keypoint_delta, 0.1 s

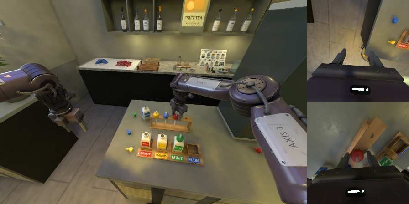R 160 519 487, 0 100 -1, 53 -1 -85, 54. L -378 425 313, 0 100 0, 100 0 1, 72. Base. Camera 646, 0 63 78, 100 0 0

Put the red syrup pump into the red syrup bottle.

R501501499511498479484500524 L500500500500500500500500500 B500500500
